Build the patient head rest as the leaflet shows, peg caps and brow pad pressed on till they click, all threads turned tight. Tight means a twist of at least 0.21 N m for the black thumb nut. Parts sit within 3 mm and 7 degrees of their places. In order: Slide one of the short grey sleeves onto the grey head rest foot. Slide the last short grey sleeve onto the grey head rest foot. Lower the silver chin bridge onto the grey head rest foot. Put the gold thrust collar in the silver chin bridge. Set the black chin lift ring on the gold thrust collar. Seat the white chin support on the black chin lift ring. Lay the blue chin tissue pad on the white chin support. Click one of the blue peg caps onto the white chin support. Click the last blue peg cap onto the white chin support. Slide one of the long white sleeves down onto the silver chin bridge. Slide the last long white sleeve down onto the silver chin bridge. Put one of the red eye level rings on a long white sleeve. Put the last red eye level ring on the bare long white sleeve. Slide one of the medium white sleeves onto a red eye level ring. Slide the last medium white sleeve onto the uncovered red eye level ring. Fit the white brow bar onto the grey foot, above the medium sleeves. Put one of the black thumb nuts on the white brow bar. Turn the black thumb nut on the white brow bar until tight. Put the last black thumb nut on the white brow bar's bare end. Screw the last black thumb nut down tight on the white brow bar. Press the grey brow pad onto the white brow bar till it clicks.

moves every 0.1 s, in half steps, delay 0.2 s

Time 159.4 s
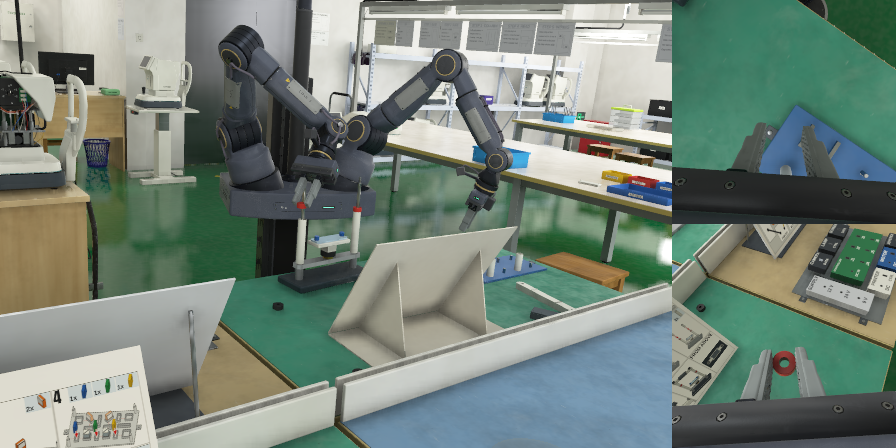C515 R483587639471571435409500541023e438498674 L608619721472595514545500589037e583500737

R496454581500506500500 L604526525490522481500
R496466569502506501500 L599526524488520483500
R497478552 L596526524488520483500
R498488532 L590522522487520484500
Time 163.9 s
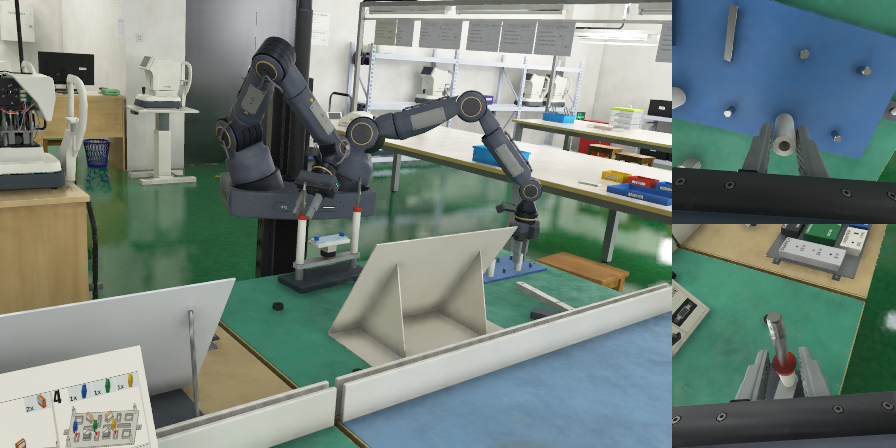C515 R483604667467571438411499546037e459504675 L655645732500600500571500570021e604528745

hold
R505494517 L497480500
R513486531 L496460502
R523478547 L487436500
R530474555501500498509 L473422496
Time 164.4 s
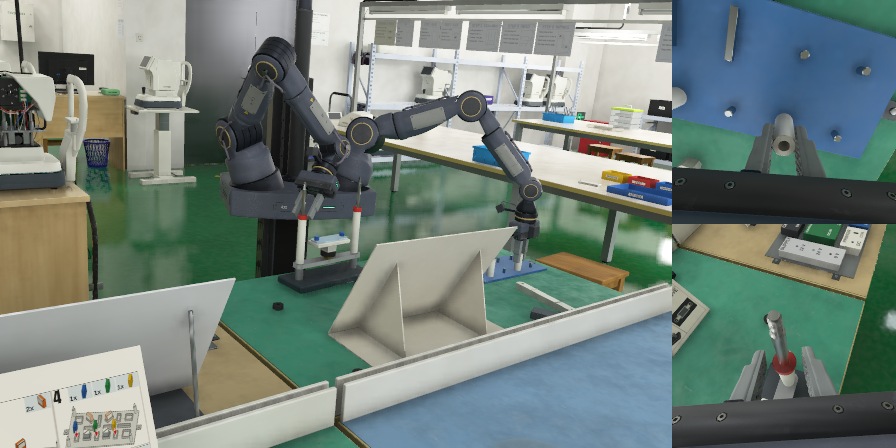C515 R484603668467571438411499546037e459504675 L654644731500600500571500570021e603527745

R533474535505498497500e511496512 L450420488
R536476503509498495500e487496494 L430430484
R541480469518496491500 L414438479
R544482443523492488500 L404446479
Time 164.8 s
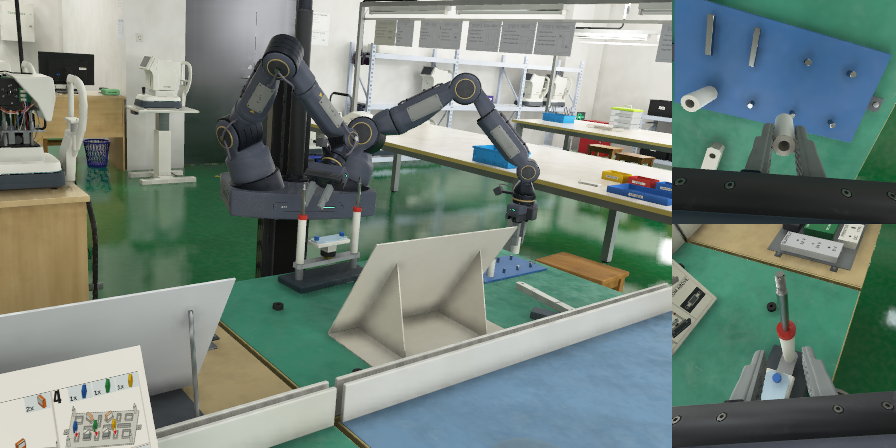C515 R490598677468572438411500545037e463502679 L649629730500600500571500570021e597513746

R536490424527490486500 L401452479
R524502414530490486500 L401454479
R506516407531490487500e424530454 L401454479
R490528407531492487500e425540452 L401452476
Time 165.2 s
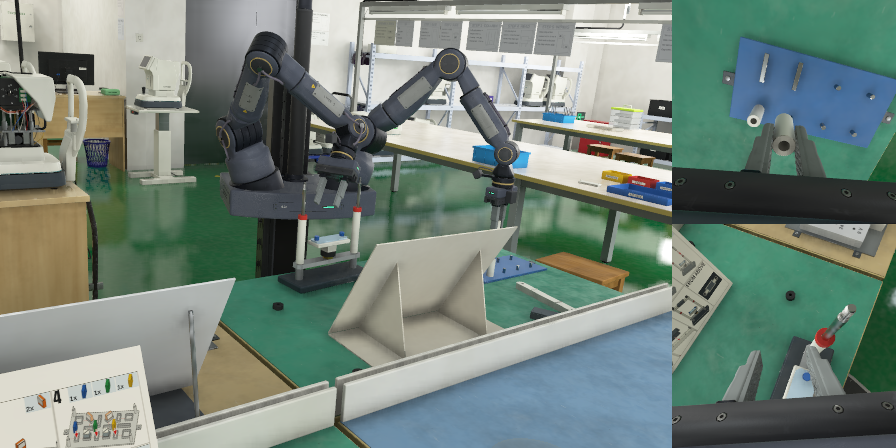C515 R500595666477584451409500541046e452501674 L629617726500600500571500570021e584497747

R476542416529492487500e433544456 L401452476
R465554423526492487500e436548458 L400452478
R458564438523492491500e445554463 L401454479
R453572447521494494500e450556467 L401454479
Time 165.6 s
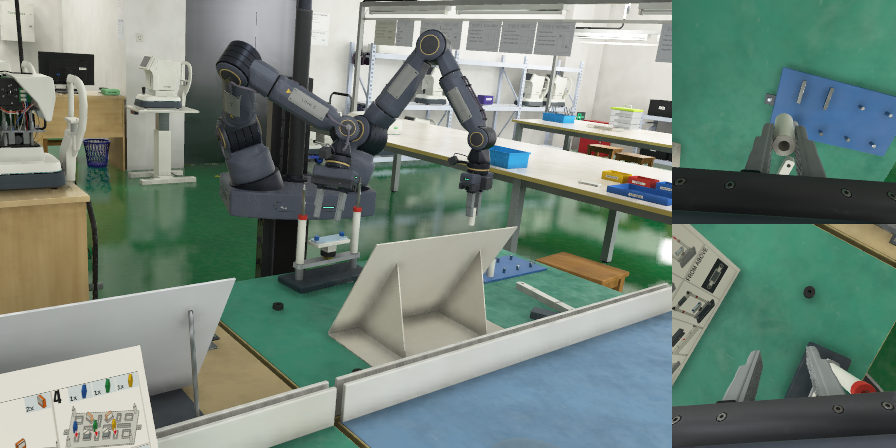C515 R499601646488595471406499535046e436509664 L607607720500600500571500570021e570486751

R447578454518494494500e452558471 L400452478
R445578463516494493500e452558477 L400452478
R443580469515496494500e455560479 L400454478
R445578476514496496500e461560481 L401454479
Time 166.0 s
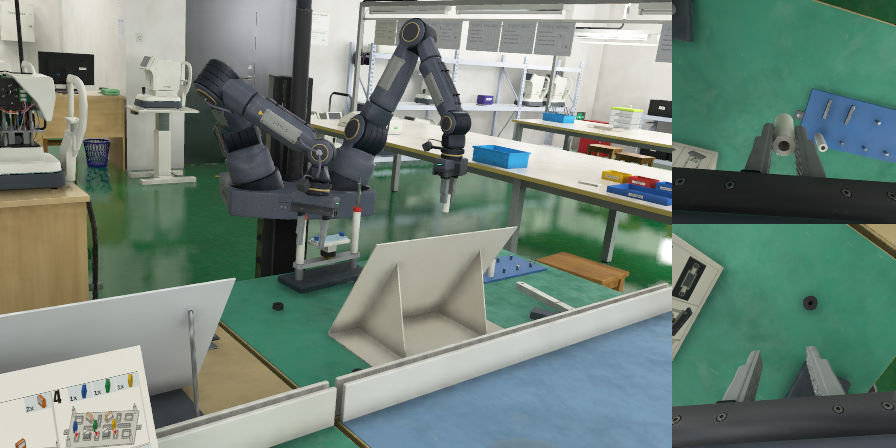C515 R489617633495599487405499530046e425521657 L586597715500600500571500570021e559480761

R451572481511498496500e467554486 L400454478
R460556486507498498500e474544491 L401454476
R474536491504498498500e481530495 L402454477
R483522496 L402454477
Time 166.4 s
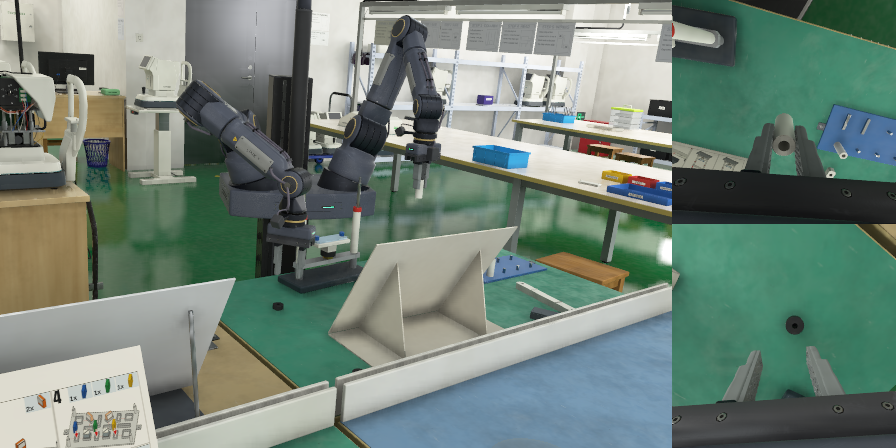C515 R477634627499600498404500528046e416534653 L564587711501600500571500570021e554479771

R490510500 L400452478
R499502502500500500500 L402454477
L410458478
L424466482
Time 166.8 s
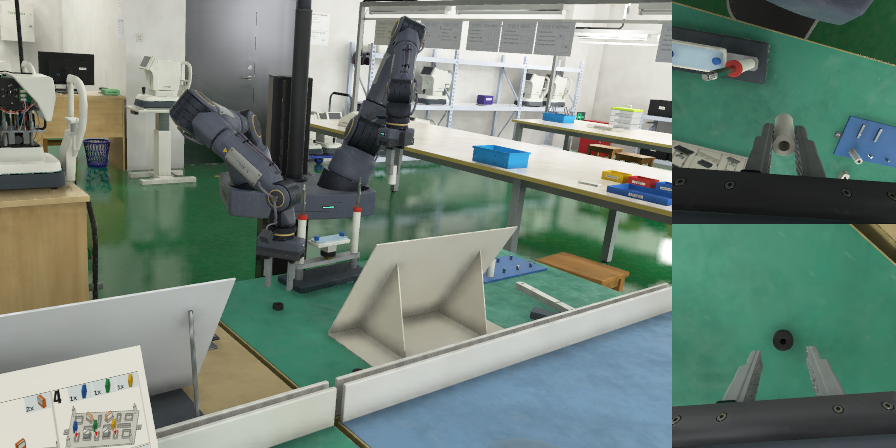C515 R473640626500600500404500527046e413538652 L543577706501600500571499570021e554479773

R499498502 L443474487
L467484493
L484492497
hold
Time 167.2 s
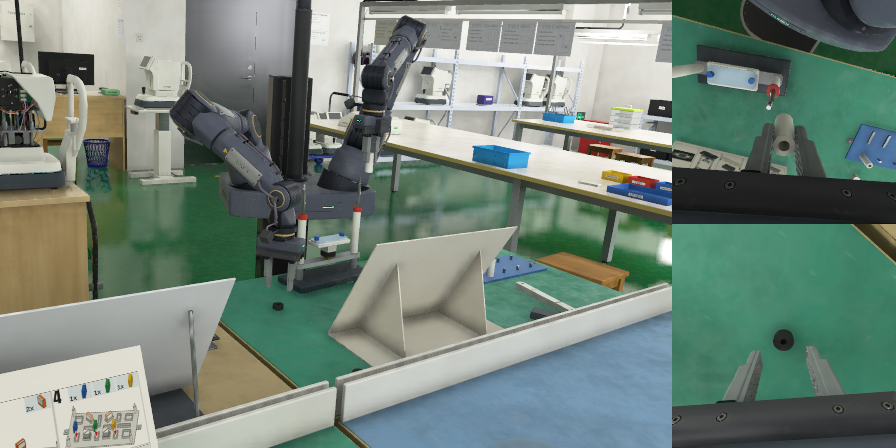C515 R473640626500600500404500527046e413538652 L527569702500600500571500570021e554479768

hold
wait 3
L502500504
hold
hold
